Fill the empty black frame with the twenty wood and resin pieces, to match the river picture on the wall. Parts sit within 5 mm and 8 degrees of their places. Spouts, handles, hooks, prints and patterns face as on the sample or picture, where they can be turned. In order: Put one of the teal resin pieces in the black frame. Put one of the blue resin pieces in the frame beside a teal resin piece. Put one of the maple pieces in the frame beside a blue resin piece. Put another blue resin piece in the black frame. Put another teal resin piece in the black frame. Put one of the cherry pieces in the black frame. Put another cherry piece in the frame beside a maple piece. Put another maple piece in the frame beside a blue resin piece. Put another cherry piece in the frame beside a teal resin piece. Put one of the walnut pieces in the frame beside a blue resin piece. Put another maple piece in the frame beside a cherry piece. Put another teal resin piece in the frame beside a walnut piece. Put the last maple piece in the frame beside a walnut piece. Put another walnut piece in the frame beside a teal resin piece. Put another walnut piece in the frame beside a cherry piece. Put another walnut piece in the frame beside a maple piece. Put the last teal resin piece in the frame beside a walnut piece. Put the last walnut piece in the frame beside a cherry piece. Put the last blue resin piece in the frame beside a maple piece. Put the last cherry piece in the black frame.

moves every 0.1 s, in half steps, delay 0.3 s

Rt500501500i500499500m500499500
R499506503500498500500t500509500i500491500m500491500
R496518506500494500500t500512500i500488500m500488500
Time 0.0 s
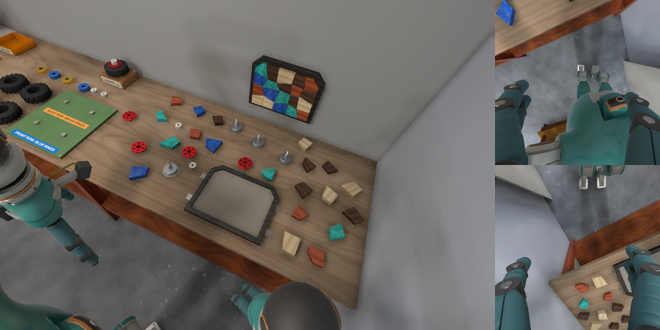C555 R519627247500600499435501576126t500425646i512574647m488574647e530582175 L429612287499600500566500425126t500575645i512426647m488426647e374569334

R494526511500492500500t500511500i500489500m500489500
R493528514500492500500t500508499i500490499m500490499
R493530514500492500500t500507500i500489500m500489500
R492530512500492500500t500506500i500489500m500489500
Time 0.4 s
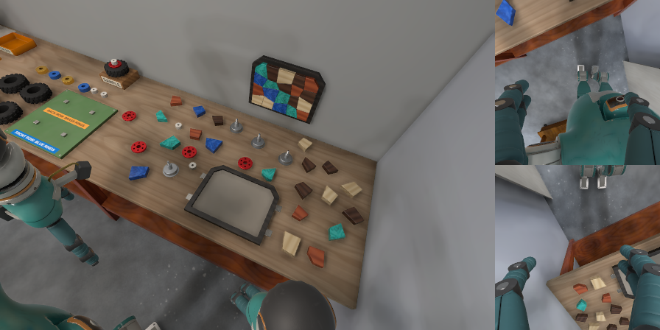C555 R518630248500600499432501573109t500436646i512562647m488562647e531583177 L429612287499600500566500425126t500575645i512426647m488426647e374569334

R492530512500490500500t500506500i500488500m500488500
R492530512502490499500t500507500i500489500m500489500
R493530514502492499500t500507500i500489500m500489500
R495530513500492500500t500508500i500495500m500495500
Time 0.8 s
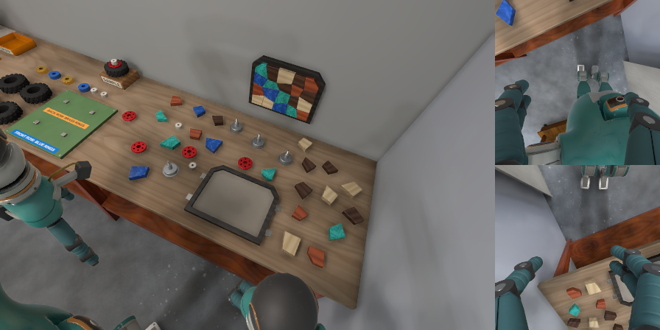C555 R516637251500600499427501569089t500444646i512550647m488550647e532585180 L429612287499600500566500425126t500575645i512426647m488426647e374569334

R494530511500490500500t500509500i500495500m500495500
R492530512500490500500t500509500i500496500m500496500
R492528512500492500500t500509500e504506514
R493528514500492500500t500499500i500497500m500497500e501504513
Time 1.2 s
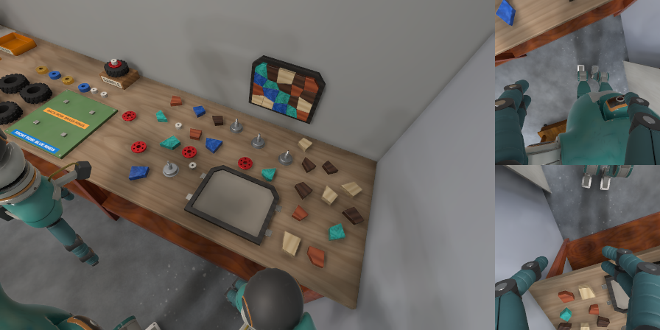C555 R515643254500600499423501563072t500452646i512541647m488541647e533588182 L429612287499600500566500425126t500575645i512426647m488426647e374569334

R493530514500492500500t500504499i500493499m500493499
R493530514501492502500t500501500i500499500m500499500
R494530511501490502500t500507499i500497499m500497499
R494528511502490499500t500502500i500503500m500503500
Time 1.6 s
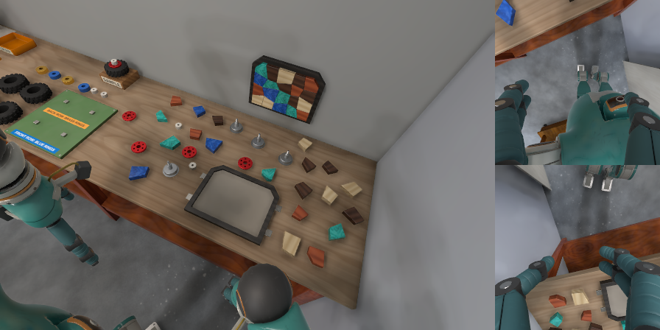C555 R513650257500600499419501558062t500458646i512537647m488537647e534590186 L429612287499600500566500425126t500575645i512426647m488426647e374569334

R492530512502492499500
R493530514500492500500
R493530514500490500500
R493530514500490500500
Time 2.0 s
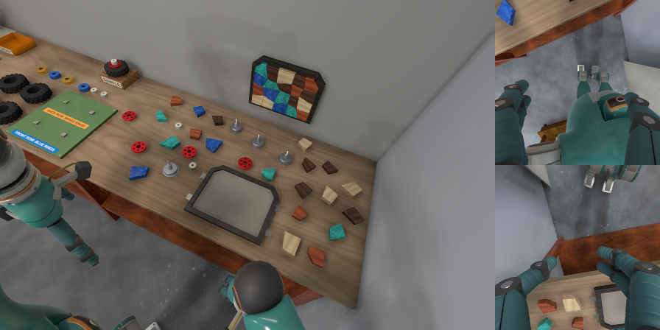C555 R512656259500600500415500553057t500462645i512536646m488536646e534593189 L429612287499600500566500425126t500575645i512426647m488426647e374569334

R494526511500492500500
R493524509500494500500
R496516506502496499500
hold
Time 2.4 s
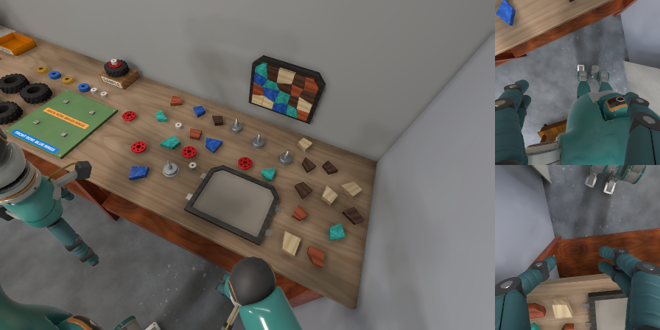C555 R510663262500600500411500547058t500462645i512537646m488537646e535596193 L429612287499600500566500425126t500575645i512426647m488426647e374569334

hold
R500500500
B503501505
B511504516
